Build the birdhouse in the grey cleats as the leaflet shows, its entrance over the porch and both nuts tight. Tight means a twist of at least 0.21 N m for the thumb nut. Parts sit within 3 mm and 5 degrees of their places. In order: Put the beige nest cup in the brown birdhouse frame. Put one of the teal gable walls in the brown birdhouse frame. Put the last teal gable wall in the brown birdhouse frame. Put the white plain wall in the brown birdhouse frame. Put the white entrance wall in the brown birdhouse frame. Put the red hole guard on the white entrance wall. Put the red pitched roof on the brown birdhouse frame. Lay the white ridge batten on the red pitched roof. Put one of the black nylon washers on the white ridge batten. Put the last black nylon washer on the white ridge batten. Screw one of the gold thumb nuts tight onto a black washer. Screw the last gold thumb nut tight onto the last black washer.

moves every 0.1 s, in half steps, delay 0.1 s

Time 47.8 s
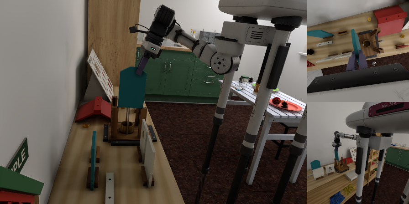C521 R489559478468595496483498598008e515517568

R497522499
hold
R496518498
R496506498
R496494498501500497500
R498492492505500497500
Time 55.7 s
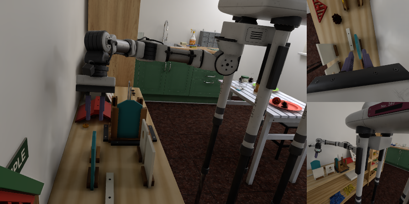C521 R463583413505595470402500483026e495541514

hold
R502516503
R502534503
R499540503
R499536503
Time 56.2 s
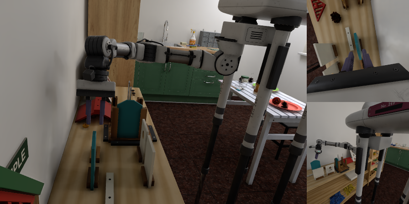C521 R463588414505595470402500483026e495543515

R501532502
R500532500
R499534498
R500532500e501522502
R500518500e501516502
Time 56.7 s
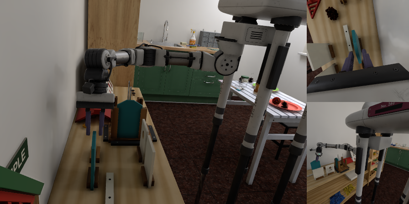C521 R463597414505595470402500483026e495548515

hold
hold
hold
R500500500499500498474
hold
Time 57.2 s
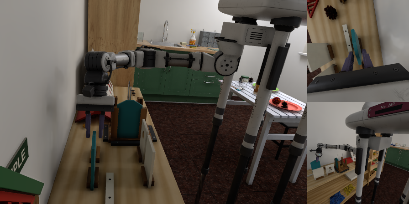C521 R463599414505595470402500483026e495550515

hold
hold
hold
hold
hold
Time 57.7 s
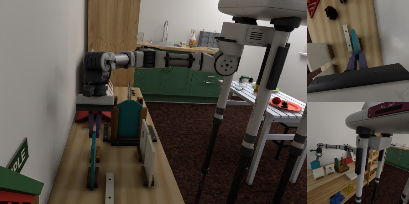C521 R463599414506595469402500483008e495550516

hold
R500476500
R500450500
R501426502501504502500
R500414504501508506500
R499406519504514514500
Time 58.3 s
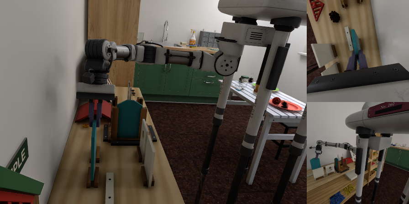C521 R463587414504595470401499485008e495545515

R501404534504520523500
R503410554504524530500
R506420570505526532500
R509430583504528523500e518448571
R513436587501532513500
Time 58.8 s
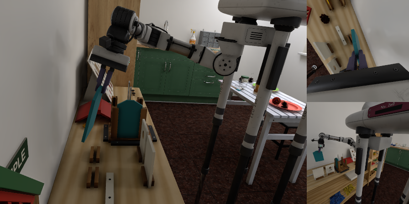C521 R464563428475594475403475505008e498527528

R514440589498534504500
R516442588497536495500
R519440588494540490500
R519440588492542491500
R519440588492544491500
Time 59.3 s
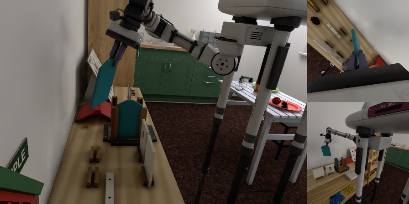C521 R468546452468593482411476539008e505517546

R519440588491546492500
R516440588491546492500
R517438589491546492500
R517438589492546493500
R519440588492544493500e545478546
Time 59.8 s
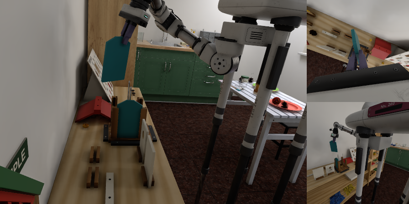C521 R473529476467594488434487574008e516509563

R518444591494542494500e545482546
R517450594494538494500
R521466596492534493500
R521486596489530493500
R519520584483524491500
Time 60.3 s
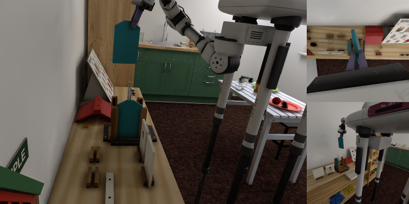C521 R479517502469595493465496593008e529505576

R516552564477518492500e553556568
R511580542475516493500e559558565
R507594524475514493500e545570555
R503602510481510495500
R501600502487508498500
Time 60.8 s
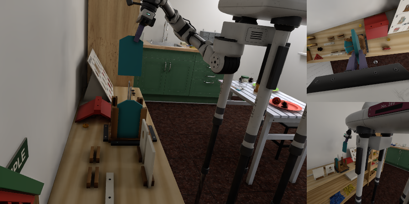C521 R482536515473594478481517597008e543520594

R500584500
R503566501
R500548500
R500534500
R500522500
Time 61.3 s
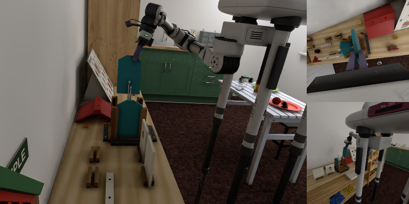C521 R482556515472593475483521596008e547533599

R500510500
hold
R500500500
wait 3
R500506500
R500512500
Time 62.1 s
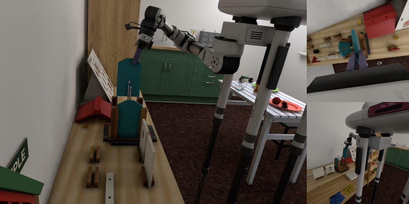C521 R482558515472593476483520596008e547535599

R500512500
R501508502
R499506505
R499508505502500499500
R502508492513500502500
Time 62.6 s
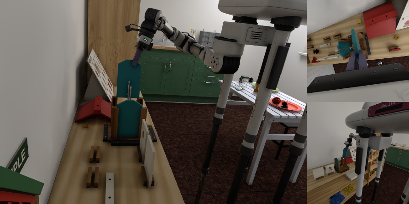C521 R482560515472593474483522596008e548537600

R505508476525502504500
R506512466531500505500
R508518465530498504500
R503520477520500502500
R502522492
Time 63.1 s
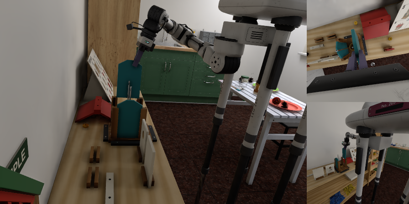C521 R483559509468594493484502599008e541525594

hold
hold
R500508500502498496500
R501496502
R500492507498498497500
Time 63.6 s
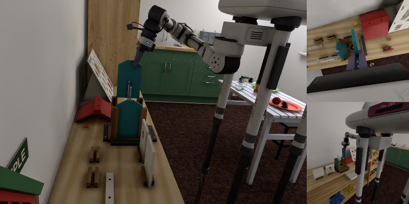C521 R483559508468594493484501599008e540523593

R499492514489500497500
R496496521482500497500
R494500526477500497500
R495502524480500498500
R497502515486500499500
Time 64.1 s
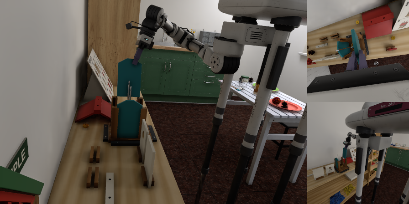C521 R483558513471594480484515597008e545530597

R498500508492500498500
R499500505
hold
hold
hold
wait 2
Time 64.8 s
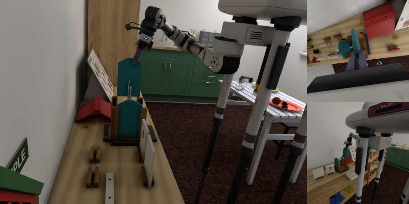C521 R482558515472593476484520597008e548535599

R502506499
R501510497
R499512498
R498510501
R499508505
R499510505
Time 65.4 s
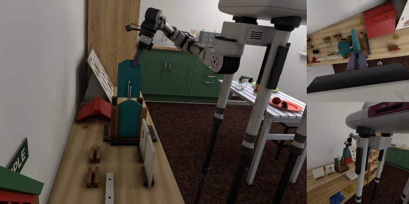C521 R482560515472593475484521596008e548536599

R502510492513500502500
R506510474524500505500
R507514464531500505500e452444465
R505520465530500504500
R501522478520500502500
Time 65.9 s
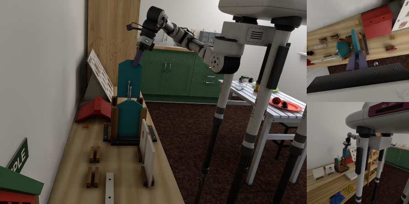C521 R483559511469594487484509598008e543528596

hold
hold
hold
R497508499
R497496499501500497500
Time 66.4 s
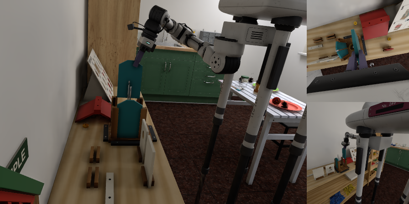C521 R484559508467594494484501599008e539524593

R497494506495500496500
R497494515489500497500
R497496523483500498500
R496500525478500499500
R496502521480500498500
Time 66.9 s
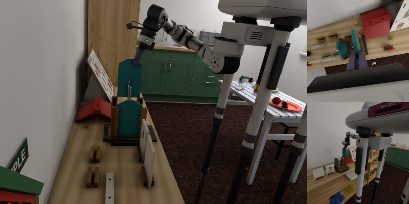C521 R483558511470594487484509598008e543528595

R496500516486500496500
R499500510492500498500
R499500505
hold
hold
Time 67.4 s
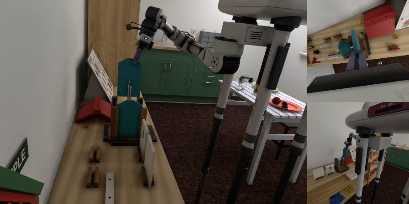C521 R482558515472593476484520597008e547536599

hold
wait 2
R502506499498498501500
R502512499
R503514501
R501510502
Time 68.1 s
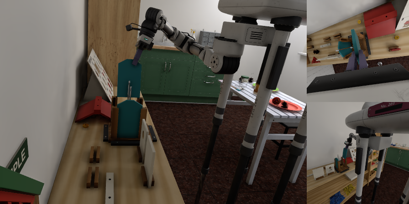C521 R483559515471592475483521596008e548537600

R500510504
R500512504503498498500
R501512490513498499500
R506512474526500501500
R507516464533500504500
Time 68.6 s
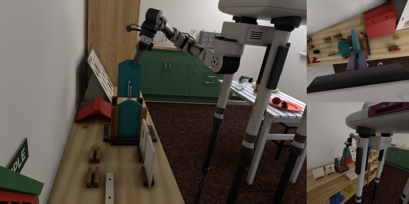C521 R483559514471593478483517597008e545533598

R505522465530500504500
R501524478519500501500
hold
R498524501
hold
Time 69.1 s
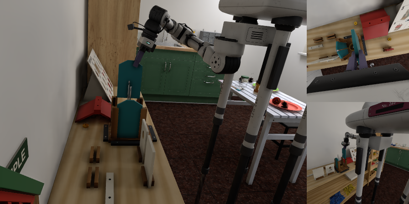C521 R484559508467594493484501599008e540524593

R498522501
R497510499504498495500
R497498502
R497494506497500495500
R496494514489502497500
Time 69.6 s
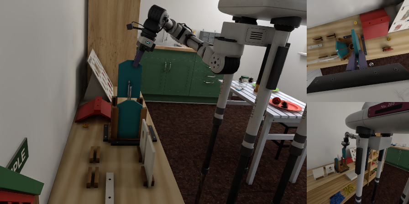C521 R483558508469595493483501598008e539524592

R496498521481500499500
R496502525477500497500
R497502523482500497500
R497500515487500498500
R499500510492500498500
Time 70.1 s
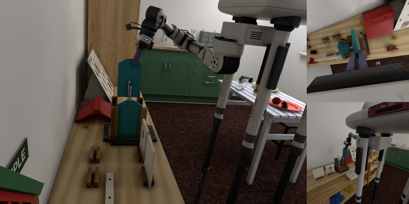C521 R483558514472593477483519597008e547535599

R499500505495500499500
hold
hold
hold
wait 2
R498506501
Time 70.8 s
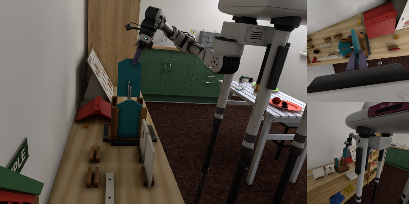C521 R482558515472593475484521596008e547536599

R497512502
R498512501
R500510500
R498510504
R497510506503500498500
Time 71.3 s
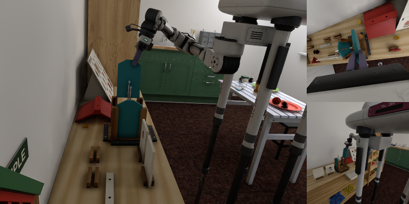C521 R482560515471592474483521596008e548537600

R499510491514502501500
R505510472527502503500
R508508463530500504500
R509506467527500503500
R505504481
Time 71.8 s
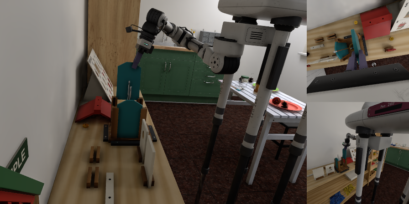C521 R483562510468594491484504599008e542529595

R503502494504500500500
hold
hold
R502524499501500497500e494516501
R502550499e492530502
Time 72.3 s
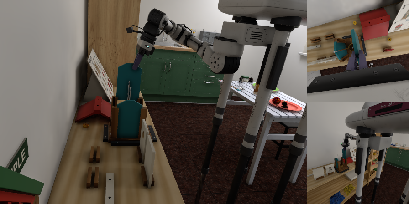C521 R483562508467594495484500599008e539525593

R502566499
R502572499
R502574499
R502574499
R502570499
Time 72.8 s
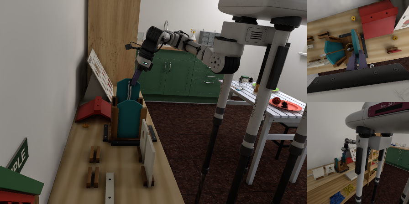C521 R483582508468595495484499599008e538533594

R502564499
R502546499
R502530499
R503514501
hold
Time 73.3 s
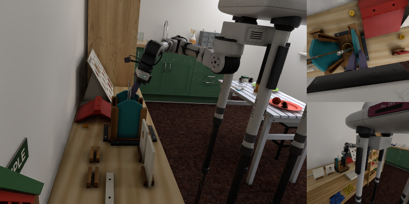C521 R483594508467594495484499599008e538540594

hold
R500508500500500496518
hold
hold
hold
R499504498499500498500
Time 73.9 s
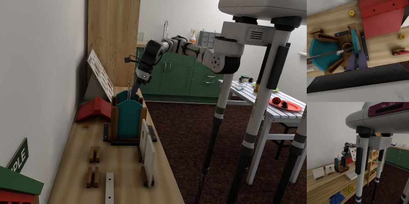C521 R484594508468595495484499599013e538541594

hold
hold
hold
hold
R501470502
